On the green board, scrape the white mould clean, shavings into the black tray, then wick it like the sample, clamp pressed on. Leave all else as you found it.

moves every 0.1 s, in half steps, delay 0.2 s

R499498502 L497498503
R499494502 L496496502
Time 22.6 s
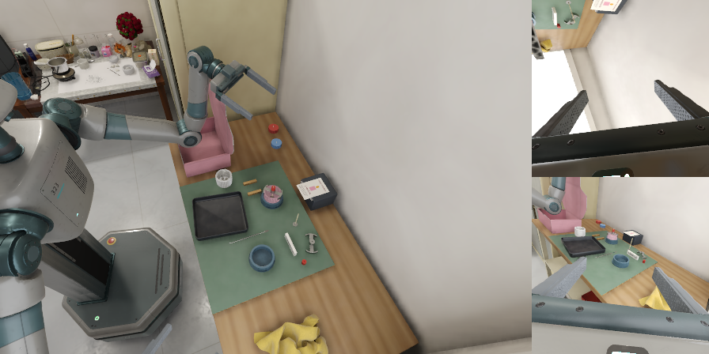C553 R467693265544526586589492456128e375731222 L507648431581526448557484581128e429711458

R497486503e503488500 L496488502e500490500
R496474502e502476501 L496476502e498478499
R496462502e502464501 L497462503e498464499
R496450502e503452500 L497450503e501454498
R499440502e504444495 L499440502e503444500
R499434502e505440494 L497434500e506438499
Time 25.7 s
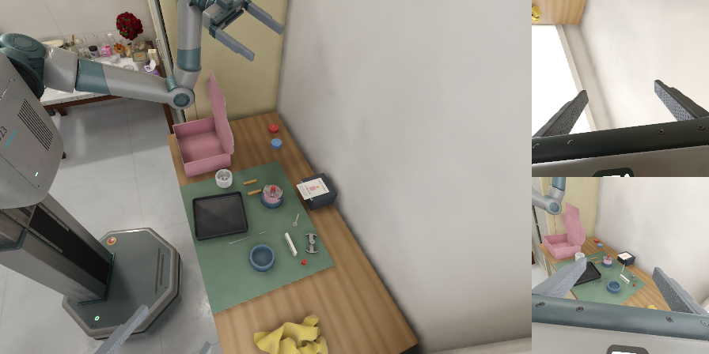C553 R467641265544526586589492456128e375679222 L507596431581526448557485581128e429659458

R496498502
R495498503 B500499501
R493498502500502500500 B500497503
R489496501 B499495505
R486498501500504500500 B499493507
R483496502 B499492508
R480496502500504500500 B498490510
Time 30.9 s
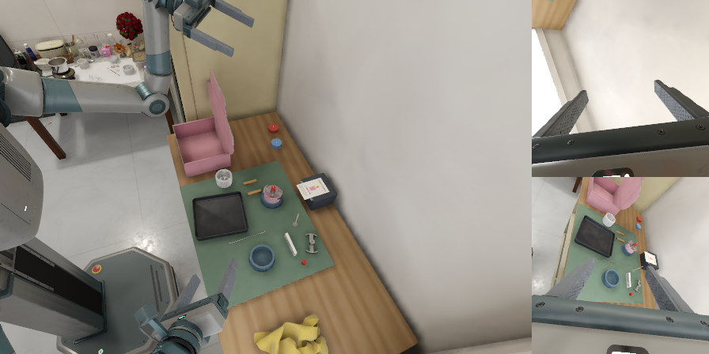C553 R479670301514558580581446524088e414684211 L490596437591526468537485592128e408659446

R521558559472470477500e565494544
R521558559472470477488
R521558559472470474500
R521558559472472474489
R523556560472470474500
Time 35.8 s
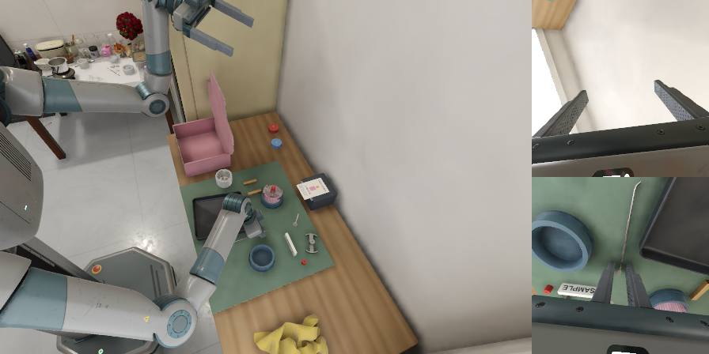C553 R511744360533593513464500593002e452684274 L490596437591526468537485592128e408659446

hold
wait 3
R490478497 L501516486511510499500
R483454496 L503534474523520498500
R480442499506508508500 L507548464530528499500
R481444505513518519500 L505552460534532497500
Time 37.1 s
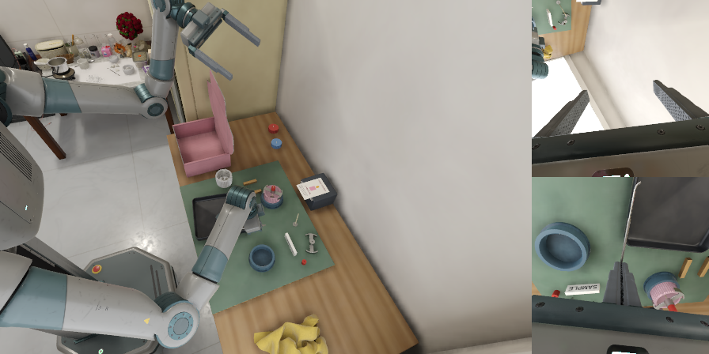C553 R506731363519596520483483597001e454682275 L492610427580537453559458569123e404662447

R483460527520530532500 L504558464534532497487
R483460527520530532500 L502560466535532498500
R483460530521530531500 L504560467535534498487
R483460530521530531500 L504560467535534498500
R483460530521530531500e493506528 L504560470535532498487
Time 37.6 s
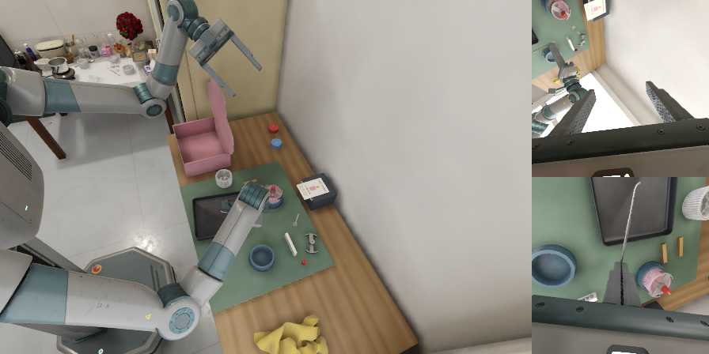C553 R503723368502595532510468594001e455682280 L494623420569549446572443540084e403662449

R483458530520530532500e493508528 L503560468537532497500
R483458533522530533500e491508526 L501560470537532497487
R485460531520530532500e491508524 L503560471535532498500e497484516
R485460531521530531500 L503560471534532497487e496480520
R485458531521530531500 L504562473534532497500e501480514
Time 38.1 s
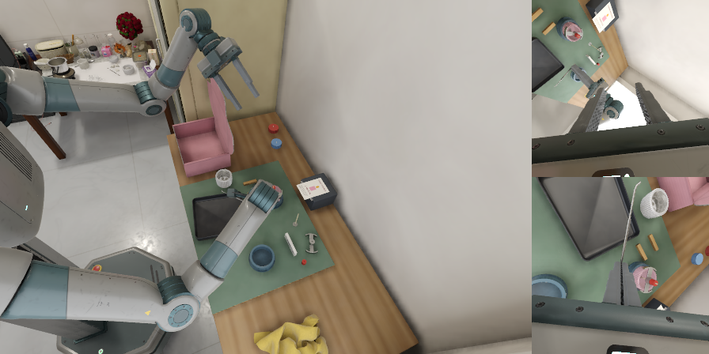C553 R500715375489587547539460583001e453683284 L495637414557562445576435505058e403661450

R486456530521530531500 L503562471534534497487
R487456531520530532500 L504560473535534498500
R487458531520530532500 L504560473535532498487
R487458531520530532500 L504560473535532498500
R486458533523530532500 L503562474535532498500
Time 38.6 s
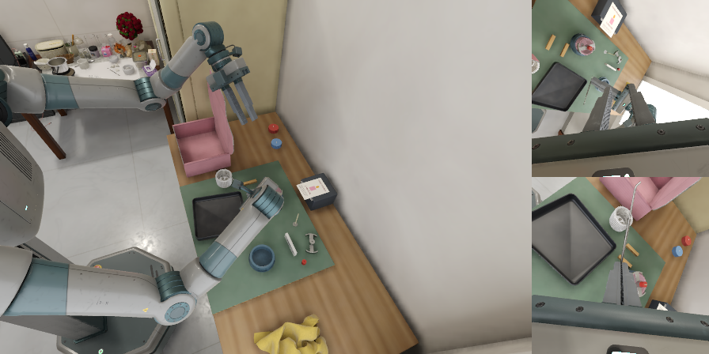C553 R497705383482574564568462563001e450686288 L497652407544576451571438467019e404657451

R486456533523530532500 L503560477537532497500
R487458531521530531500 L503560477537532497500
R488458534521530531500e467526530 L503560477535532498500
R489460532520528529500 L505560478535534498500
R492474522513520521500 L504560480535534498500
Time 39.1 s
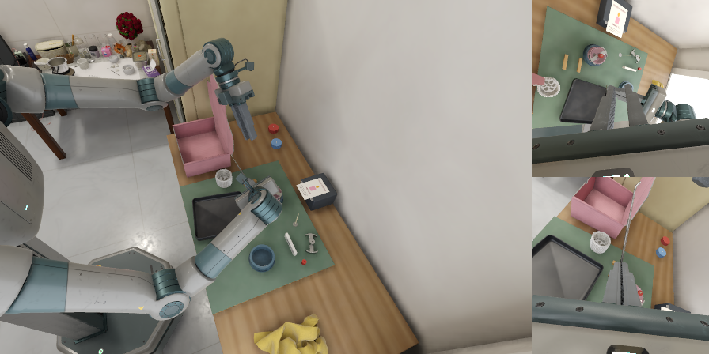C553 R495697389482560578586471543001e444691291 L498664403536585462560448439019e407656448

L505560481534532497500
R497494503 L505560481535532495500
R497496500502502501500 L505560481535532495500
L505558481535532498500
L504554483533530498500
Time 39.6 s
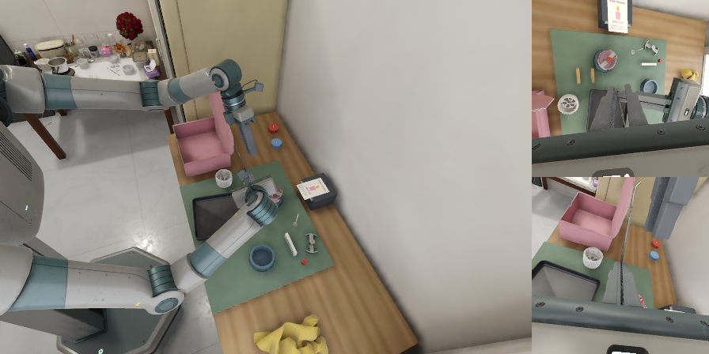C553 R495694392484554583591477533001e441694294 L500677399530593477540466415019e410655444

L502536488523520498500
hold
hold
hold
hold
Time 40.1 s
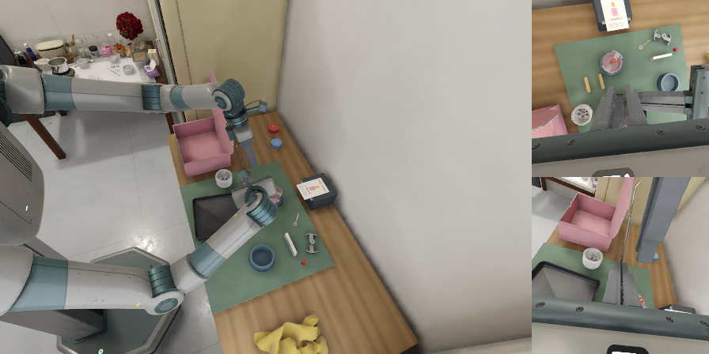C553 R495694392484554583592477533001e441694294 L500685397529595488528479406019e412655442

hold
L497498497
hold
L497496497
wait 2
L485500496
L475504492
L468506489497502500500
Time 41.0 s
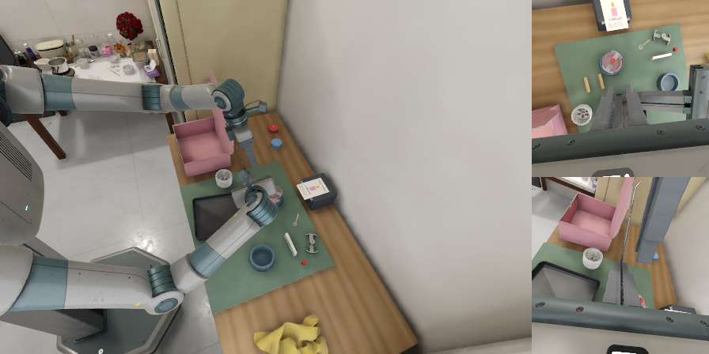C553 R495694392484554583592477533001e441694294 L500685396529595487528479406019e412655442

L466506488
L466504488
L468506489
L477504494
hold
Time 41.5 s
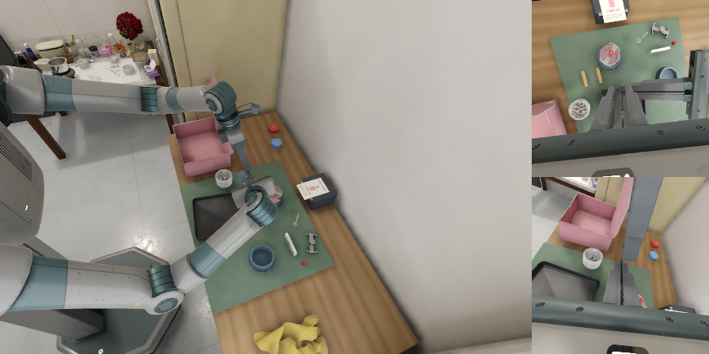C553 R495694392484554583592477533001e441694294 L493686394529595486527478406019e409659444

L494498498
hold
L497498497500500500481
hold
hold
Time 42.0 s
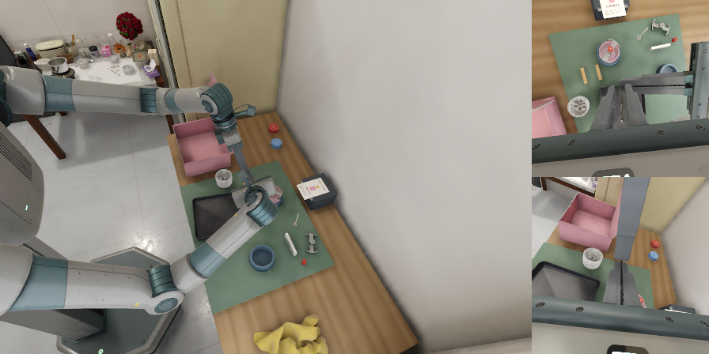C553 R495694392484554583592477533001e441694294 L492687394529595486527478406004e408660444

hold
hold
hold
hold
R498498499
hold
hold
R498498499500500500525
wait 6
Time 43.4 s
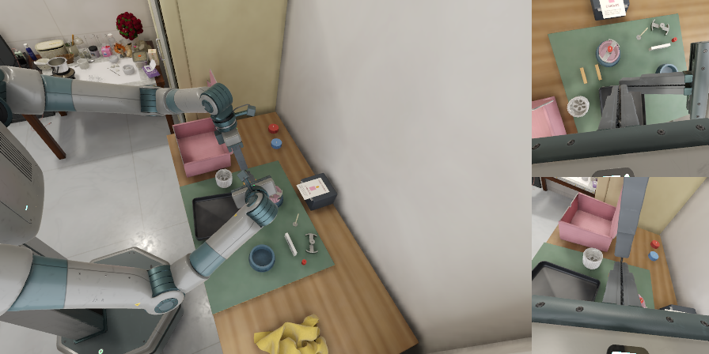C553 R495694392484554583592477533024e441694294 L492687394529595486527478406003e408660444

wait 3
R498492490
R500480472
R488488474503502503504
R461514504507508511500
R438546537510512516530e431548521
R428568559512514520500e411556533
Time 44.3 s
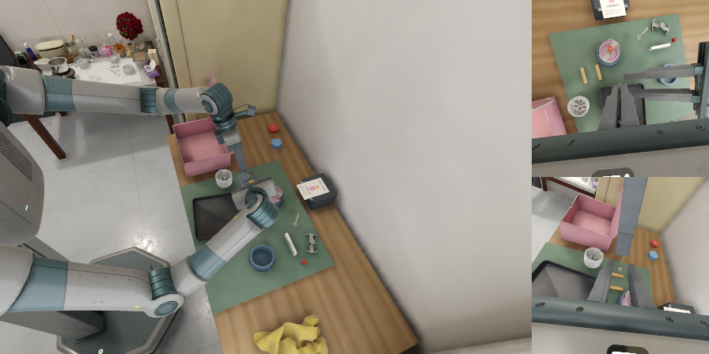C553 R494692389484553583592478532030e439696292 L492687393529595486527478406003e408660444

R427580567512514520530e405554536
R425590565513514521500e402550533
R432590560512514520500e405544530 L500498500498500499500
R430598556511512522500e408538530
R438590550510512519500e417530528
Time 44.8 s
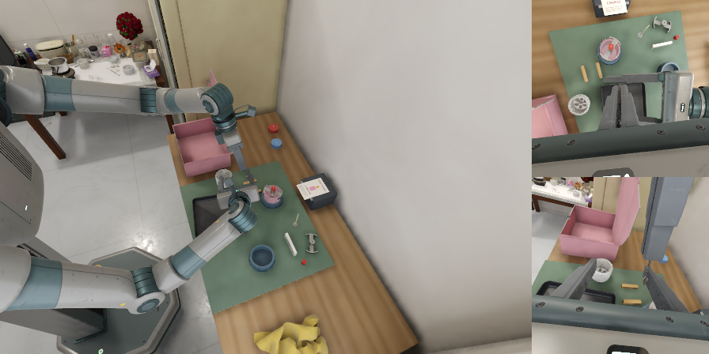C553 R479709402487542590598490519091e419707298 L491688394526596486528479406004e408659444

R450574542509510515500e433522525
R467552527507508511500
R483528514503506505503
R492510504
hold
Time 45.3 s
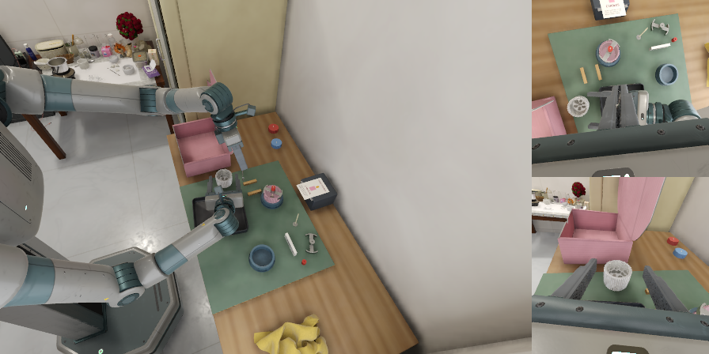C553 R470724410489535593599499513090e406712302 L492687394529595486527477406003e408660444

hold
hold
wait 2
R500512510
R499526523
R499542536
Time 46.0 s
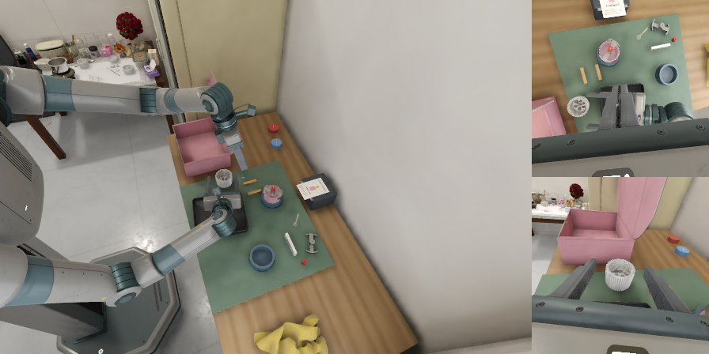C553 R469725410490535593599500511093e405712302 L492687394528595486527478406003e408660444

R498546543500500500500
R496540543
R494528539
R494516532
R495508525 L497496497
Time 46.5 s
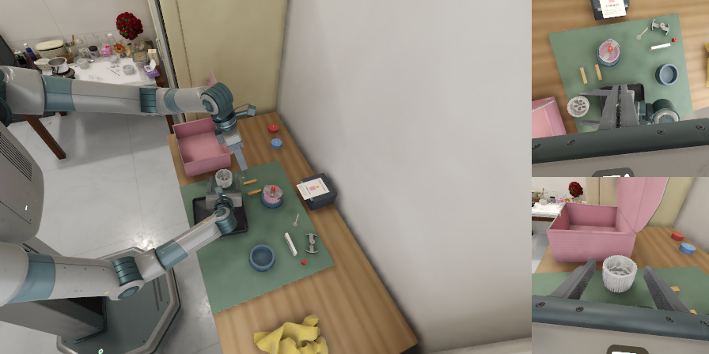C553 R469733418489535593599500512093e406710308 L492687394528595486527478406003e408660444

hold
R498500506
hold
hold
R498498499500500500463
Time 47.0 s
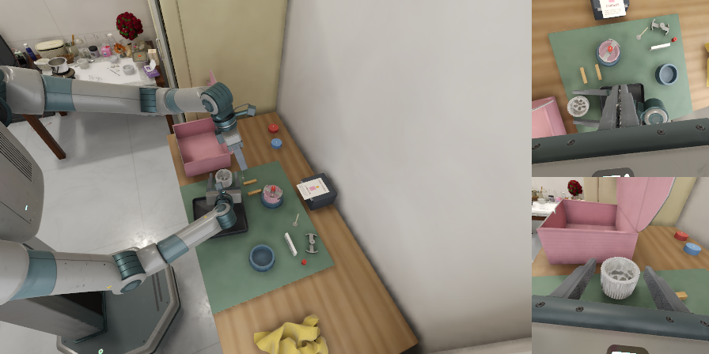C553 R469735423489535593599500512093e407709310 L492686394528595486527477406003e408660444

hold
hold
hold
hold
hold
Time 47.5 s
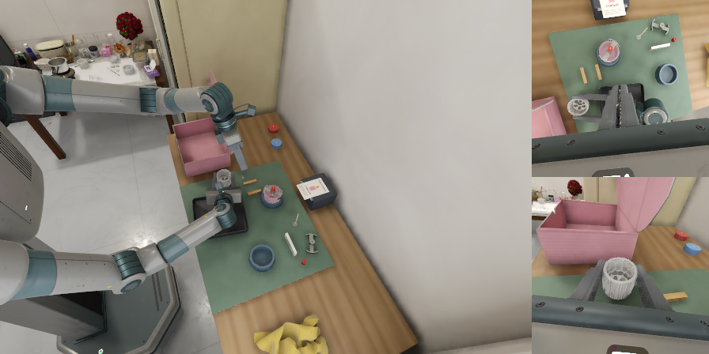C553 R469735423489535593599500512057e407709310 L492686394528595486527478406003e408660444

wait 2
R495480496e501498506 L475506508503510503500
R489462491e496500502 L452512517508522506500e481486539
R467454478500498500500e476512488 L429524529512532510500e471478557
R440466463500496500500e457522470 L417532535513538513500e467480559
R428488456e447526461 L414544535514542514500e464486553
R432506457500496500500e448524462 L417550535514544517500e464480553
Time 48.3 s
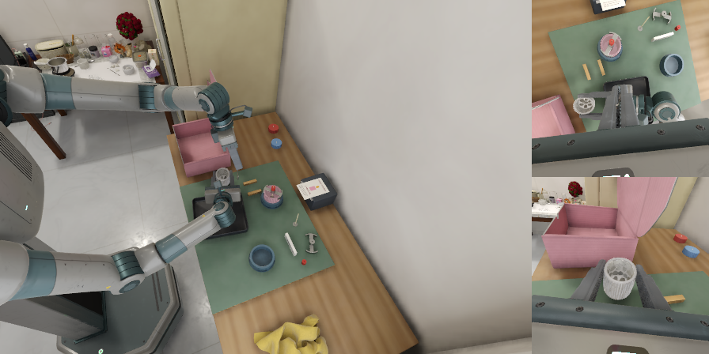C553 R466730421489535593599500512057e403711308 L484689397524596487516483403003e404657452

R455520470 L419554535516544516500e466482547
R476528482 L419556535516542516500
R489528494 L422560534516542516500
R497522497 L426562533514542514500
R498512499 L435560529514538514500
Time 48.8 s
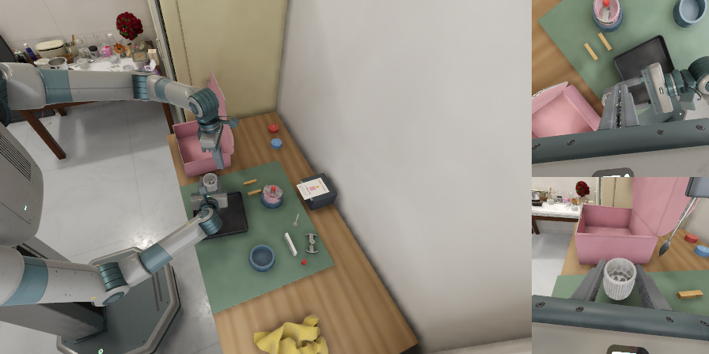C553 R455733414487536592599500514057e395715302 L465702406509599494483495402003e396656462

L445552522511534512500
L464534515508522509500
hold
hold
hold
